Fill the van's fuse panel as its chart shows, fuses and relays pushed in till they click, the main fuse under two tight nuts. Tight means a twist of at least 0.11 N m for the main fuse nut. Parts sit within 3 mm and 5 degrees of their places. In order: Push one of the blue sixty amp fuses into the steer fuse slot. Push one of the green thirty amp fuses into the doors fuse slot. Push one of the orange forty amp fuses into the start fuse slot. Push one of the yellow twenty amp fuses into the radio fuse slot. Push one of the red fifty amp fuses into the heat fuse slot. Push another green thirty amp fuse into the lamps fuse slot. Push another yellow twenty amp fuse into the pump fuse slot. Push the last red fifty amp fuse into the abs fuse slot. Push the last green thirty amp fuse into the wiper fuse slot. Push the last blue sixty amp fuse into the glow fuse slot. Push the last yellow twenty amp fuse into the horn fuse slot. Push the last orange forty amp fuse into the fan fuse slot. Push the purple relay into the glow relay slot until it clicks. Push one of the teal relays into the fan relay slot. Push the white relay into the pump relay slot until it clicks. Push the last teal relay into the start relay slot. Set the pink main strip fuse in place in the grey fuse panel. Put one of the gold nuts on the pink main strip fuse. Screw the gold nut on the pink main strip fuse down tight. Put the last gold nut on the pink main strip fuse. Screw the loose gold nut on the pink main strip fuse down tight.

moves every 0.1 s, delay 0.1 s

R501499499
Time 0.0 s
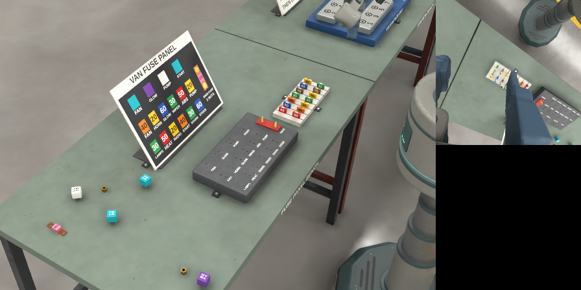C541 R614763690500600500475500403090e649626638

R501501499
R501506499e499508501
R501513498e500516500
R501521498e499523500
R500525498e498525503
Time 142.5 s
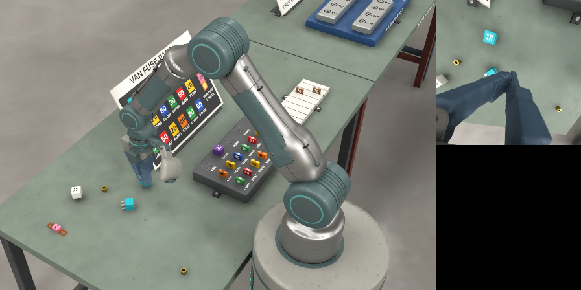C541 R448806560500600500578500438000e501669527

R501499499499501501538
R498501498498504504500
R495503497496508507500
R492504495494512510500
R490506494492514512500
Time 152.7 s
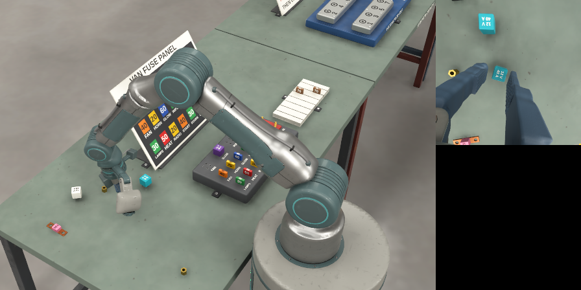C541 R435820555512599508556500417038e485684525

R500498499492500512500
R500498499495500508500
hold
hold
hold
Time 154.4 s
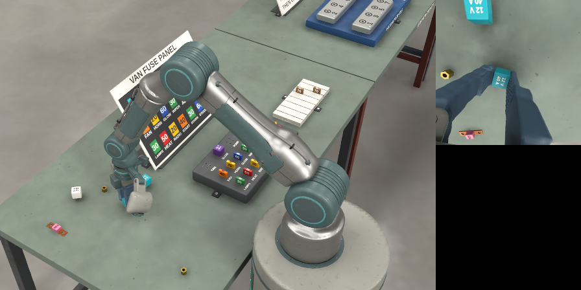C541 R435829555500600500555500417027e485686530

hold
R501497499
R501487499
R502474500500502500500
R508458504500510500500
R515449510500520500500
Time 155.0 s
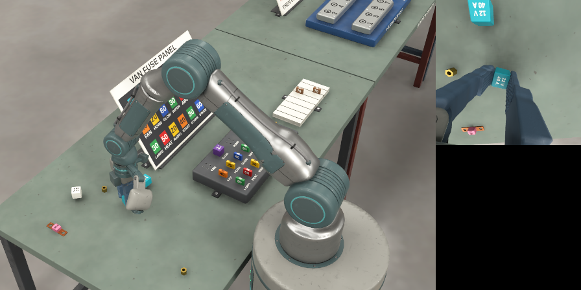C541 R435823556500600500554500416026e489681528

R524455516500533500500
R531469521500542500500
R534485524500547499500
R534493525500548499500
R534498524500548499500
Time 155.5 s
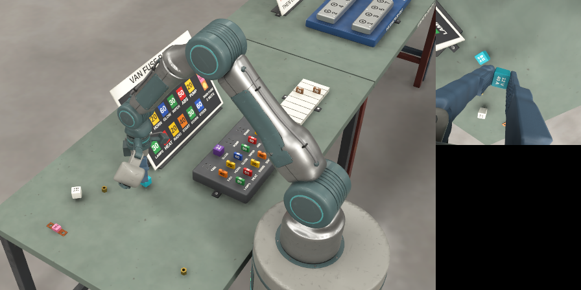C541 R448806565500600500492500400026e503670531

R534499523500547500500
R535498523500547500500
R535498523501548500500
R535499523501548500500
R534499523501548500500
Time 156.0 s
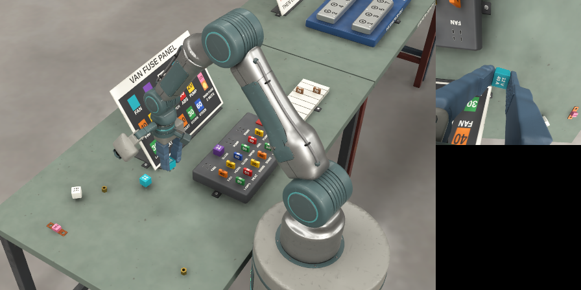C541 R465806577500600499421499439026e511668537

R534499524500548500500
R534498524500547499500
R534499523500547499500
R533500522501546499500
R529507519501540499500
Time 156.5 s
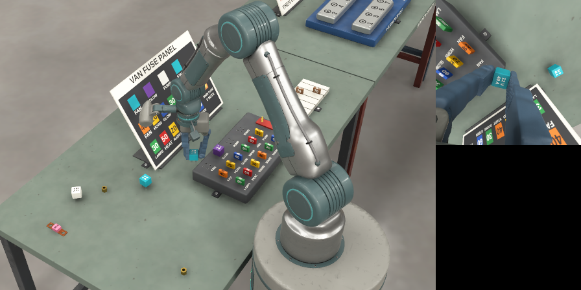C541 R481807588500600499400500509026e518667542

R523515515501532499500
R513520508500519500500
R505518503
R501510499501501500500
hold
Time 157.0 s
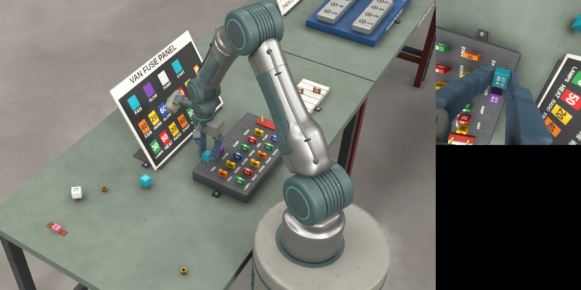C541 R490814595500600499416500553026e521671550

hold
hold
hold
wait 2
R500499498
hold
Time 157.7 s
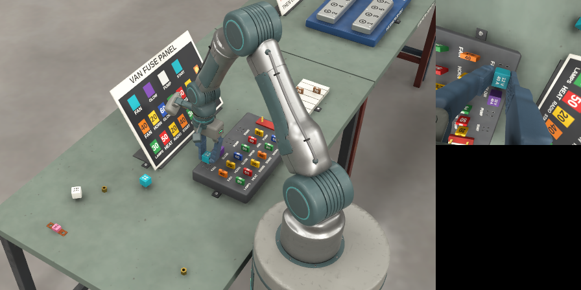C541 R490815595500600500415500553026e520671550

hold
R501498499
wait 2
R500499497
R499500495501500501500
R499502496
R500503498
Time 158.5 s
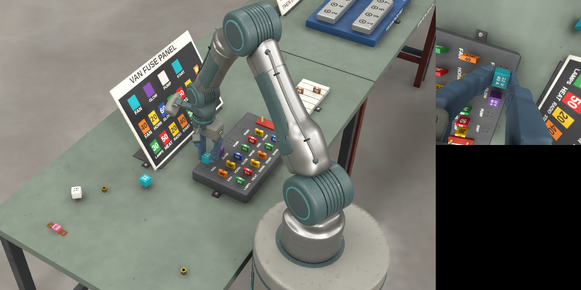C541 R489815594499600501415499553026e520671549

R501505499
R501506499
R501509499
R501511499
R501515499
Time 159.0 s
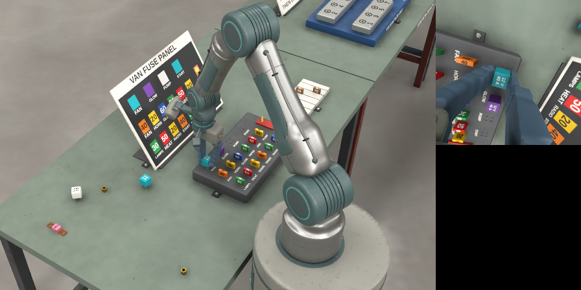C541 R489818594499600501415499553026e519673551

R501519499
R501519499
R501514499
R501506499
R501499499
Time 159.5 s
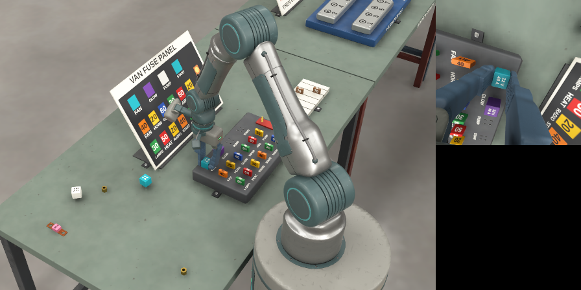C541 R489820594500600500415500553026e518675552

R501497499
hold
hold
R501497499501499501510
R500497499500499501507
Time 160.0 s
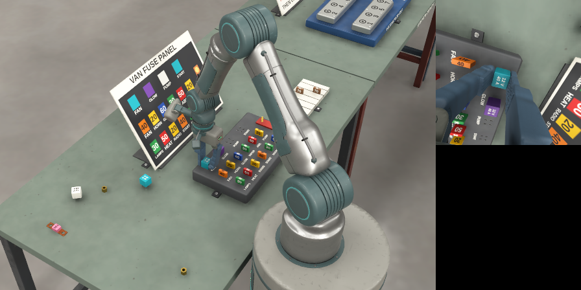C541 R489820594499600501415499553026e518674552

R500497499500500501500
hold
R501497499
R500488499
R497478497500497500500
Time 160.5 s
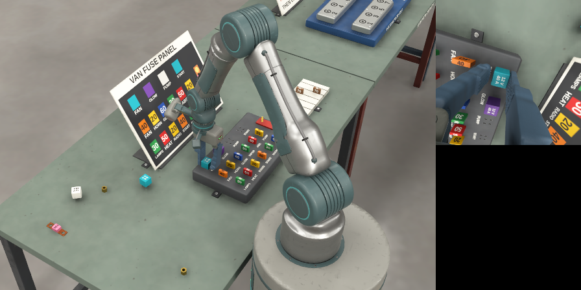C541 R489820594499600500415499553033e518674552

R485472487501487500500
R472475475501476500505
R458484467501468500500
R450494465500467500500
R444499468500470499500
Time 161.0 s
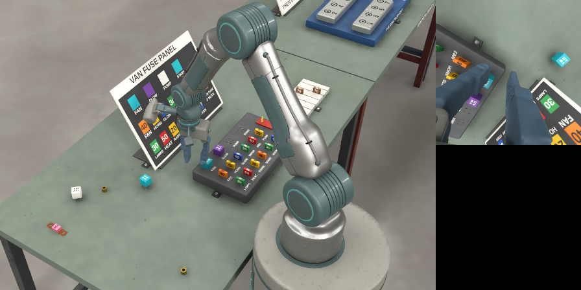C541 R476809585499600501402498522038e517668542

R441499472500475500500
R439499476499482500500
R438499481499487501500
R436499486499492501500
R436499489
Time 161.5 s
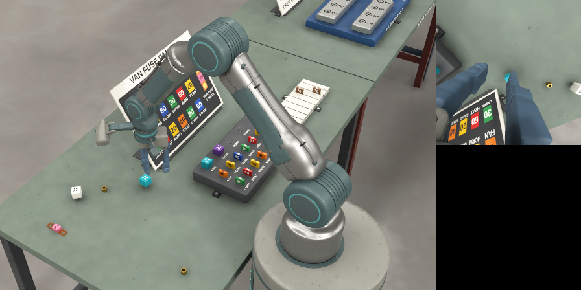C541 R443809572500600501401500485038e498676534

R435499491
R435499492500500500500
R435499493
R436499493
R437499493
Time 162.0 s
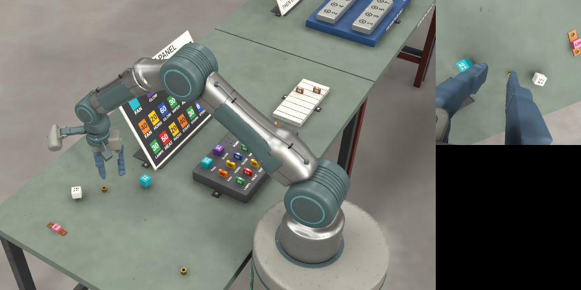C541 R410810569501600500401501484038e481693532

R439502493
R451513495
R467524496
R485525499
R495519500
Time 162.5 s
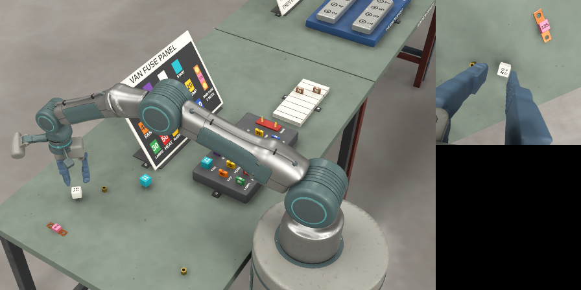C541 R389817567501600500401501484038e470716531

R500509500
hold
R501499499
hold
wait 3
R502499500
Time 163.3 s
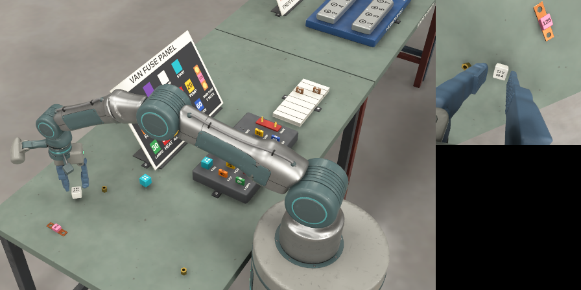C541 R388820567500600500401500484038e469717531

hold
hold
hold
R501503500
R501509501
R501517501
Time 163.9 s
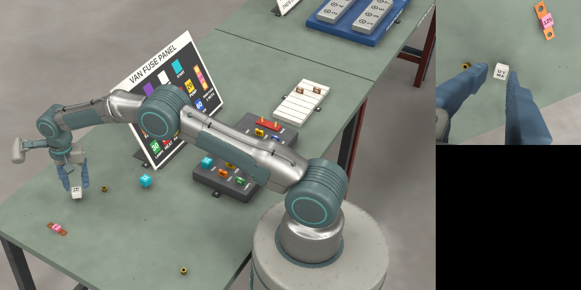C541 R389821567500600500401500484038e469718532

R501520500
R501517499
R501508499500500500462
R502502498
hold
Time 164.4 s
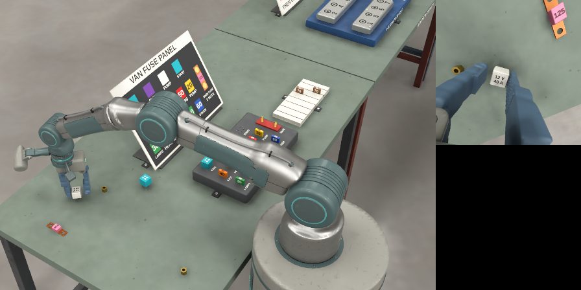C541 R389829568500600500401500484035e468723532

hold
hold
hold
R501496499
R501486499
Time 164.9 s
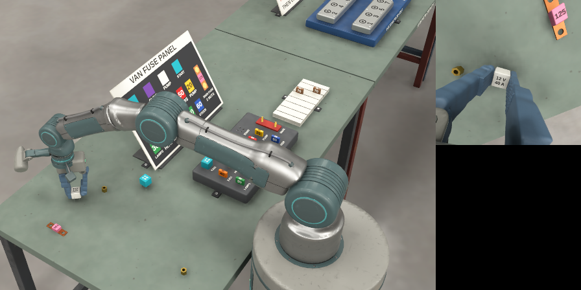C541 R389829567500600500401500484026e468723532

R503473499
R510456498500504500500
R521447497500509500500
R539452495500516500500
R556468493499523500500
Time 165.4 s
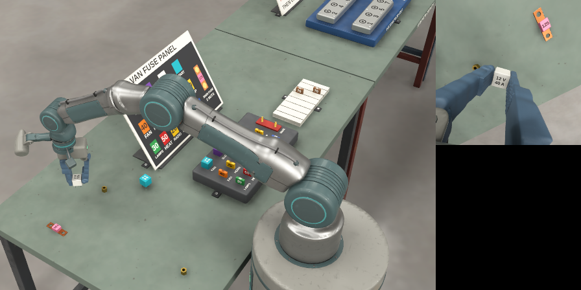C541 R396810567499600500400499496026e475702530

R567484492499527499500
R570494492499529499500
R570499492500529498500
R570500494500530499500
R570499498500531499500
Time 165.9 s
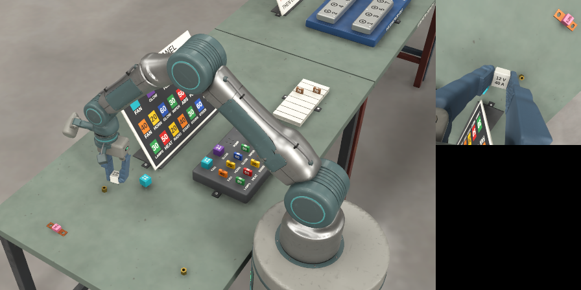C541 R426806563499600500408499539026e489681529

R571499504500532499500
R569499513499532498500
R566500521499533499500
R562500530500533499500
R559500537500532499500
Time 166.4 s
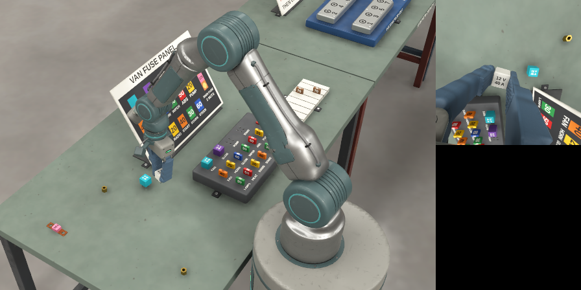C541 R460806569499600499443500582026e506668531

R554499544500531498500
R550499550500531499500
R547499553501530499500
R547499553501529499500
R546499553501529499500
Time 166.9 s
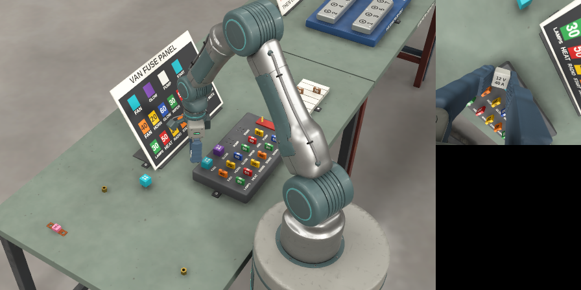C541 R485806591499600499493501600026e520666542

R546499553501530499500
R546499554501530499500
R545501552501529499500
R538508545501524499500
R529515534501518499500
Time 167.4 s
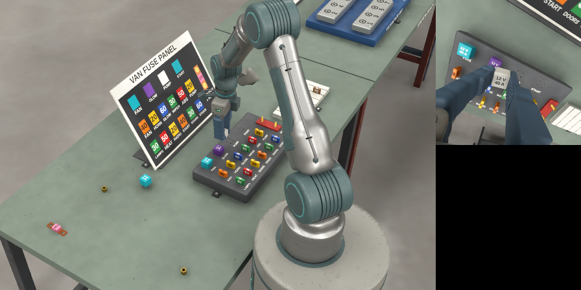C541 R508807617499600499542501591026e532671556

R516519520501510499500
R507518508
R501511501
R500504499
R501499499500500500500
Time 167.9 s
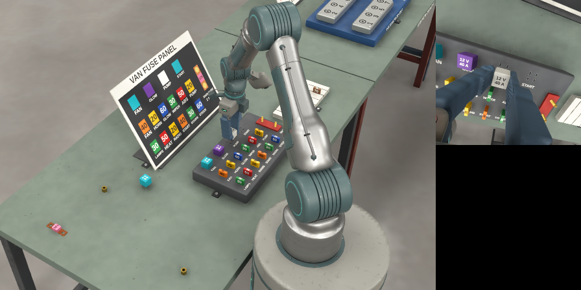C541 R513814624500600500553500585026e534678564

R501499499
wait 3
R500498499
hold
hold
R500499499
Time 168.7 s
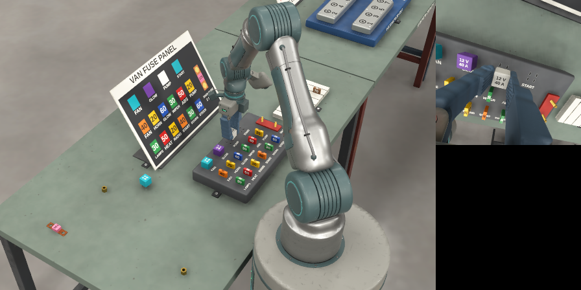C541 R513815624500600500553500585026e534678564

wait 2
R499500499501500500500
R497502500
R498503500
R499503500
R501504499
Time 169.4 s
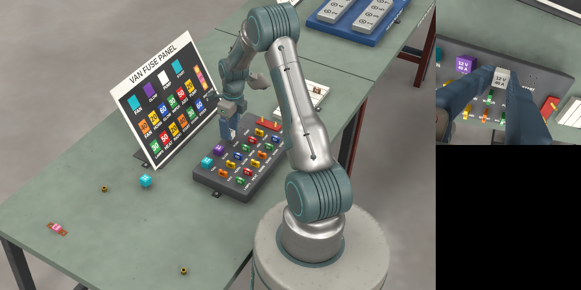C541 R512816625500600500553499585026e533679565

R501506498
R501509498
R501512499
R500517499
R500521499
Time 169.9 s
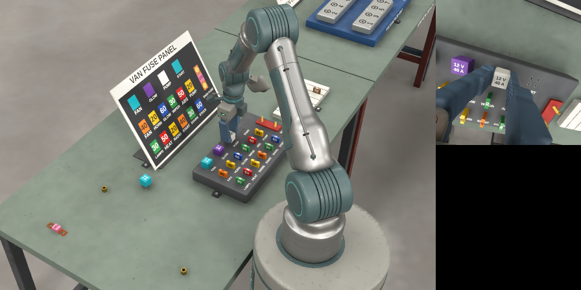C541 R512819625500600500553500585026e533681566

R500521499501500499500
R500518499
R500507499
R501499499
R501498499
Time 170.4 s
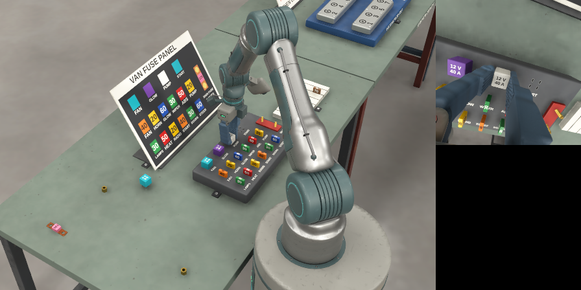C541 R512820625500600500553500585026e532683567

hold
hold
R501498499501500499510
R501498499501500499507
hold
hold
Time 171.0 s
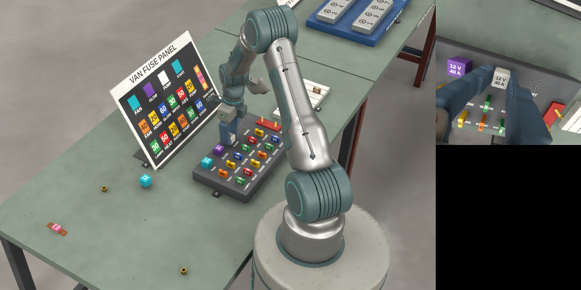C541 R513820625500600500553500585034e533682567

R500492499
R500480499500499500500
R496472495500489500500
R490472486500473500500
R483480478500460500505
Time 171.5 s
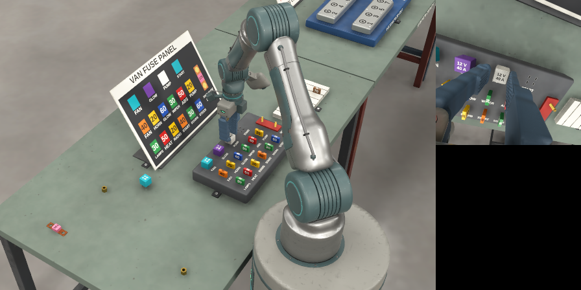C541 R512813624501600501545499589033e533676562

R480489476500454500500
R479497475499452499500
R479499475499451499500
R479499474500451500500
R479499474500452500500
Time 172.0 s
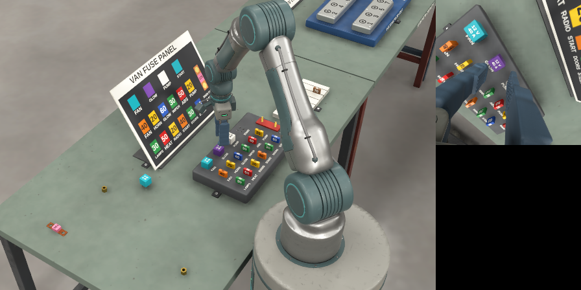C541 R501810612501600501466500594038e527672555

R479499474499452500500
R479499475499452500500
R479499476499451500500
R479498475499451500500
R478498474499452500500
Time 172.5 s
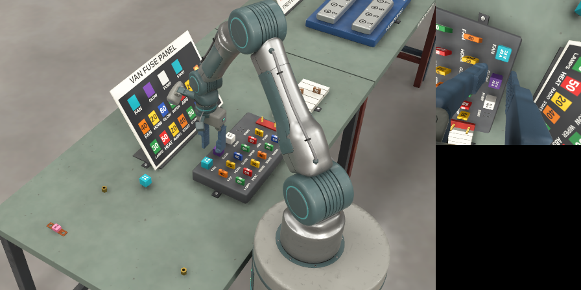C541 R491810602501600501411501545038e522670550

R478498475499452500500
R479499476499452500500
R479499477499452500500
R478499477499452500500
R477498479499451500500
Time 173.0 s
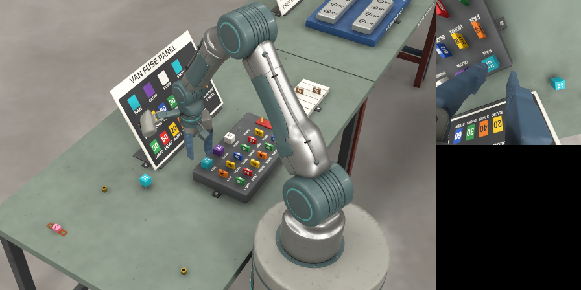C541 R479810589501600501411502455038e515669543

R477499480499451500500
R477499482499452500500
R476499483499452500500
R475498485500452500500
R475498487500451500500
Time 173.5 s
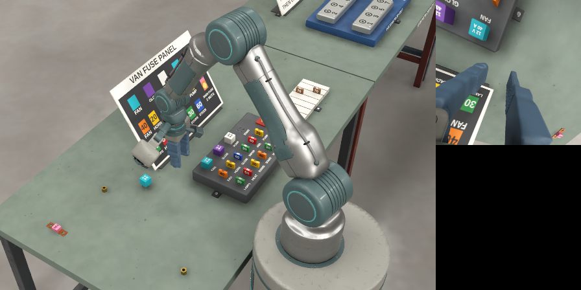C541 R467810580501600501474501403038e509670538

R474499490499451500500
R472499494499452500500
R471500499499452500500
R473506502499456501500
R478518503500463501500
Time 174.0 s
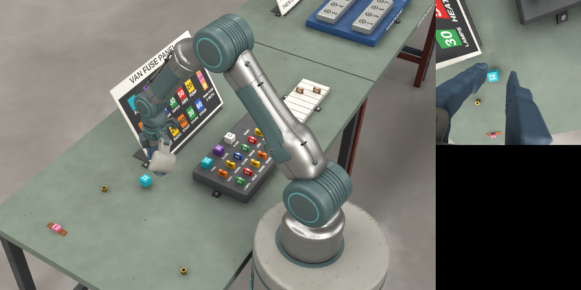C541 R454810577501600500548500412038e503673537

R484524502500475501500
R492523500500488500500
R498515499500497500500
R501506499
R501500499501500501500
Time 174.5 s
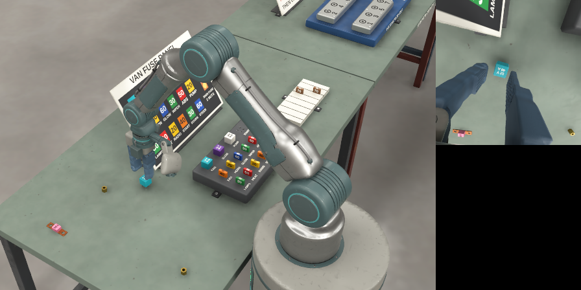C541 R447820578501600499577499437038e496682540

hold
hold
R501504500
R501510501
R501517501
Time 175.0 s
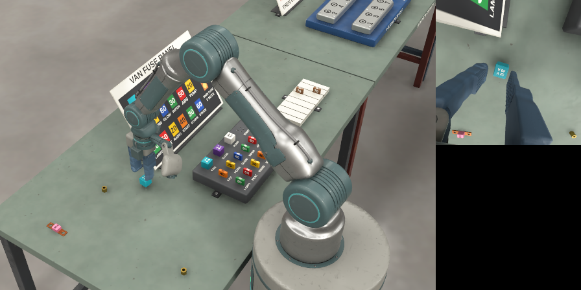C541 R447821578500600500577500437038e496682541

R500519500
R501515499
R501508498500500500462
R501502499
hold
